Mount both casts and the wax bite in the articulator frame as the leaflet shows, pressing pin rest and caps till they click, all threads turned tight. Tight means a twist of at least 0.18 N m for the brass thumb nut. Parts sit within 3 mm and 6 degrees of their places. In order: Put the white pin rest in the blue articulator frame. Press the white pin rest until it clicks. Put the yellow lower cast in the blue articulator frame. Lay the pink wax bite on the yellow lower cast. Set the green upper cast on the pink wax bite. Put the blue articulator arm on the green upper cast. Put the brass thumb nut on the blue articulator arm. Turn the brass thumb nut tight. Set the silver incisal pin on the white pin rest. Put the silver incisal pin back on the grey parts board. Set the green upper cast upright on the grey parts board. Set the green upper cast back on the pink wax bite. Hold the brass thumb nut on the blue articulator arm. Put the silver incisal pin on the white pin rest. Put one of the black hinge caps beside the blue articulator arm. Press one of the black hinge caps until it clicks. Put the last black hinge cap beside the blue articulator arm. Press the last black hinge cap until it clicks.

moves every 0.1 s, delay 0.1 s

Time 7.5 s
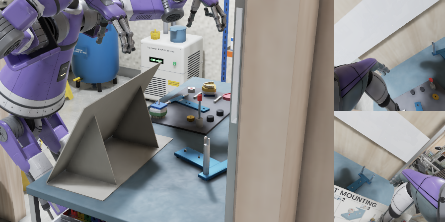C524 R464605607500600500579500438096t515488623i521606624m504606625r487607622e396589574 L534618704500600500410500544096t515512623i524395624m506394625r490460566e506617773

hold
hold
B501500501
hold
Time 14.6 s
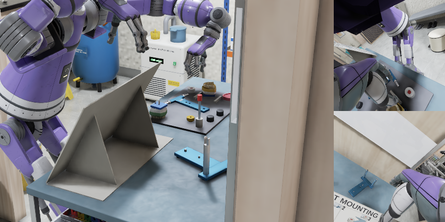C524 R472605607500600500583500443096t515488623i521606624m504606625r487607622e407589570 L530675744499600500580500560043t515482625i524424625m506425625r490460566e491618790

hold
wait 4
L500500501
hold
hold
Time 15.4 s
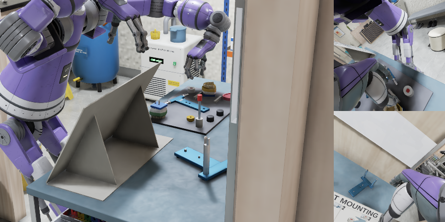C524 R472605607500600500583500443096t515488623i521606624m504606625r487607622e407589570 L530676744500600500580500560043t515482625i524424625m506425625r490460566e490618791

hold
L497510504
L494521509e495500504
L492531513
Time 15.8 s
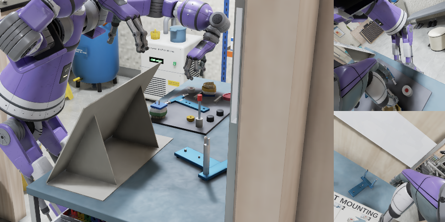C524 R472605607500600500583500444096t515488623i521606624m504606625r487607622e407589570 L529680746500600500580500560043t515482625i524424625m506425625r490460566e489619791

L493532513
L494531510
L497523505
L498514502
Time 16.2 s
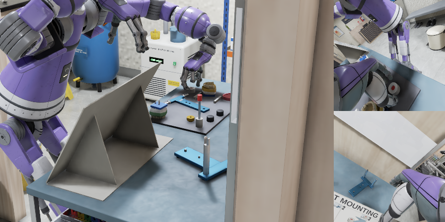C524 R472605607500600500583500443096t515488623i521606624m504606625r487607622e407589570 L527692750500600500580500560043t515482625i524424625m506425625r490460566e488621792

hold
hold
hold
Lt500493500i500505500m500505500
hold
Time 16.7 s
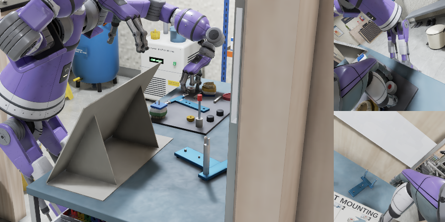C524 R472605607500600500582500443096t515488623i521606624m504606625r487607622e407589570 L527693750500600500580500560041t515481625i524425625m506425625r490460566e488621792

Lt500493500i500505500m500505500
Lt500496500i500505500m500505500
Lt500495498i500503499m500503499
Lt502481495i499510498m500509497r500500498
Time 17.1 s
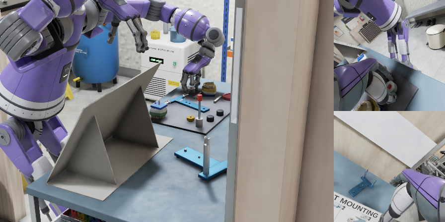C524 R472605607500600500583500443096t515488623i521606624m504606625r487607622e407589570 L527693750500600500580500560027t515474624i524432625m506432625r490460566e488621792

Lt500496499i500502499m500502499r499500500
Lt501488497i499507499m500507498r500500498
Lt502478493i498512497m500512496r500500497
Lt502475491i498513496m500513495
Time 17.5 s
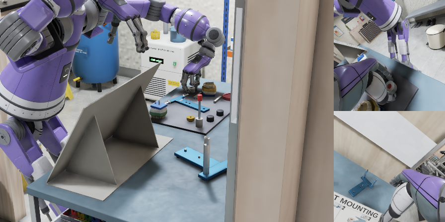C524 R472605607500600500583500443096t515488623i521606624m504606625r487607622e407589570 L527693750500600500580500560023t515471624i524433625m506434624r490460564e488621792

L500493500t502478493i499512497m500511497r500500497
L500480500t501482495i499509498m499508498r500500497
L501464500t501486496i499507498m499506498
L501452500t501490498i499504499m500504499r500499497
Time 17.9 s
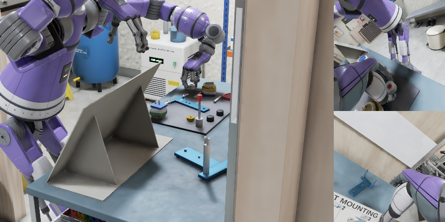C524 R472605607500600500582500443096t515488623i521606624m504606625r487607622e407589570 L527688750500600500580500560022t515471624i524434625m506434625r490460560e488620793

L500446495t501494498i499503499m500503499r500499497
L498446487t501496499i499502499m500502499
L497454472500499500500t501497499r500499499
L497466458500498500500t500497500i500501500m500501500r500499501e513493490
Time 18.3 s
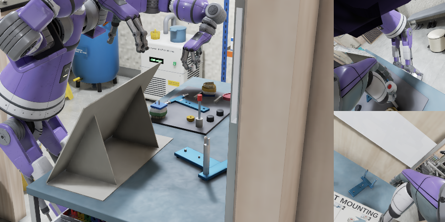C524 R472605607500600500582500443096t515488623i521606624m504606625r487607622e407589570 L526667746500600500580500560024t515472624i523433625m506433625r490459557e486616795

L496481449500497501500t500494499i500503500m500502500r500500502
L496490444500497501500t500489498i500505500m500504499r500500501
L495497441499497500500t500491498r500499499
L495499442499497500500t501493498i499504499
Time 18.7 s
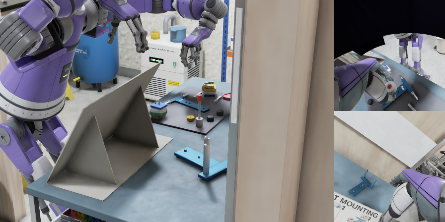C524 R472605607500600500582500443096t515488623i521606624m504606625r487607622e407589570 L524659722500600501577500564024t515471624i524433626m506433625r490458558e495615786

L495500442499496500500t501496499i499503499m500503499e522503474
L495500441499496500500t501497499r500501501e523501470
L495500443499497500500i500502500m500502500r500501502e521502469
L495500443499497500500t500497500i500501500m500501500r500501503e522503463
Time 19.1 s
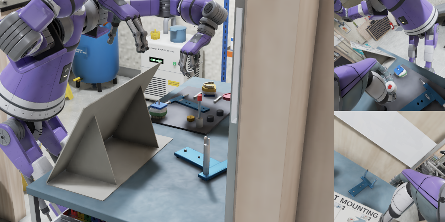C524 R472605607500600500582500443096t515488623i521606624m504606625r487607622e407589570 L521659699500600500574500567025t515473624i523433625m506434625r490458558e504616774

L495501443500497500500t500498500r500501503e520502462
L495500442500497500500r500501503
L496500443499497499500r500501503
L496500442499497500500
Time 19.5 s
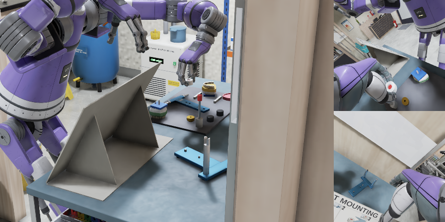C524 R472605607500600500582500443096t515488623i521606624m504606625r487607622e407589570 L519659678499600501571500570025t515473625i524433626m506433626r490459562e510617761

L495500442499496500500r500500502e512499452
L495500442t500498500e508497454
L496500442499497499500
L496500443499497499500
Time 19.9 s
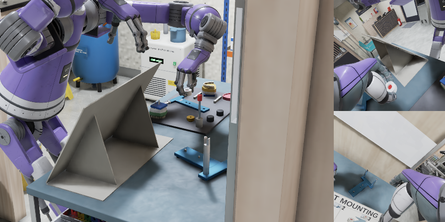C524 R472605607500600500582500443096t515488623i521606624m504606625r487607622e407589570 L516659652499600500568500573026t515474625i524433626m506433626r490459564e515617737

L495503442500496499500
L495509443500496499500r500500501e495500447
L496519449e491505452
L497531456499498499500e489512456
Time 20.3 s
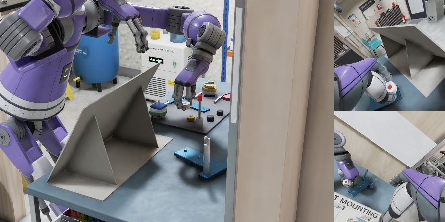C524 R472605607500600500582500443096t515488623i521606624m504606625r487607622e407589570 L514663629499600501565500576026t515474625i524433626m506433626r490459565e512617715

L498543465499498500500e487520465
L499550477
L500546489499499499500
L501538497
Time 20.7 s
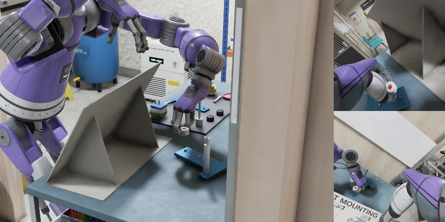C524 R472605607500600500582500443096t515488623i521606624m504606625r487607622e407589570 L513681618499600500563500577026t515474625i524433626m506433626r490459565e507626703

L501523500
L500511500
hold
hold
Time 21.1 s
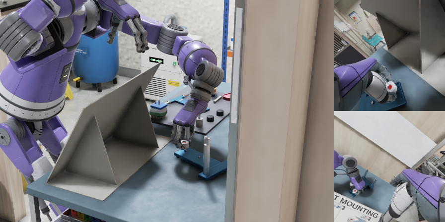C524 R472605607500600500583500443096t515488623i521606624m504606625r487607622e407589570 L513687618500600500563500578026t515474625i524433626m506433626r490459565e506630703

hold
L502502501502500501500
L504504502504500502500
L504506502505500503500
L503507502504500502500
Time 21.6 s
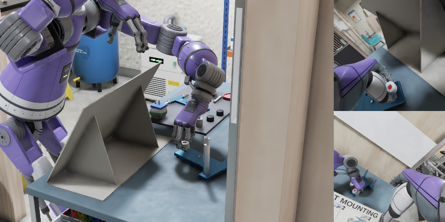C524 R472605607500600500582500443096t515488623i521606624m504606625r487607622e407589570 L514688619498600503563499578026t515474625i524433626m506433626r490459565e504630700

L501508501
L500509501501500500500
L500506500
hold
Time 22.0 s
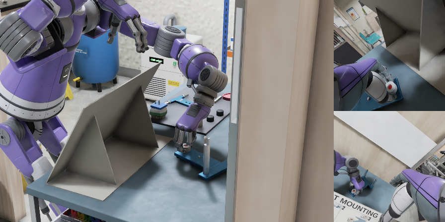C524 R472605607500600500582500443096t515488623i521606624m504606625r487607622e407589570 L514691619497600506563498578026t515474625i524433626m506433626r490459565e503631698

hold
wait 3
L501501500
hold
hold
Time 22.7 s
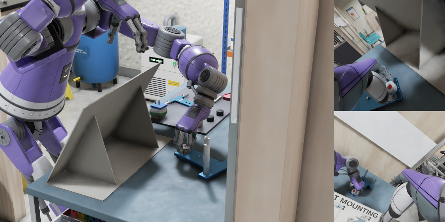C524 R472605607500600500583500443096t515488623i521606624m504606625r487607622e407589570 L514691619497600506563497578025t515473625i524433626m506433625r490459565e503631698

Lt500499500i500501500m501500500
Li500501500m501500500
Lt500501500i500499500m500499500
Li500499500m499499500
Lt500502500i500498500m499498500
L500501500t500503500i500497500m500497500
Lt500506500i500494500m500493501
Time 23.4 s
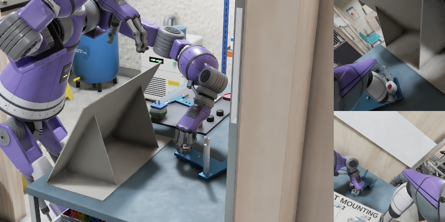C524 R472605607500600500582500443096t515488623i521606624m504606625r487607622e407589570 L514691619497600506563497578028t515475625i524431626m506432625r490459565e503631698

L500501500m500492501r500500501
Lm501492501
Lt500501499m501493500
Li500501500m501494501
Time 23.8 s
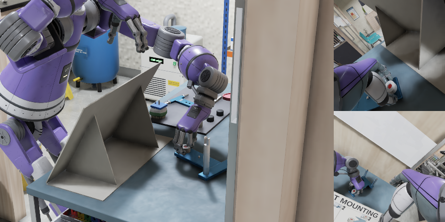C524 R472605607500600500583500443096t515488623i521606624m504606625r487607622e407589570 L515691619497600506563497578039t515480625i524426626m506427625r490459566e503631698

Lm500495501
L499499500
L500491501
L503484504499500500500m500498501
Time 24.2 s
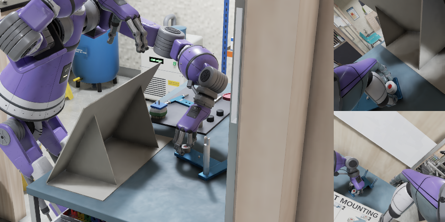C524 R472605607500600500582500443096t515488623i521606624m504606625r487607622e407589570 L514690619497600506563497578041t515480624i524427626m506422626r490459566e503631698

L509485511496500498500m500503500
L512495517495500497500m500505499e512497527
L509503514496500497500
L504507505m500502500
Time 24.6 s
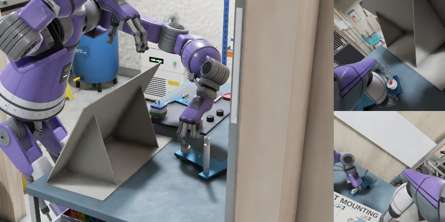C524 R472605607500600500583500444096t515488623i521606624m504606625r487607622e407589570 L518687624500600501563499578039t515480624i524427626m506426625r490459566e508629707

L500509500
L501511500
L501514501i500498500
L501515501
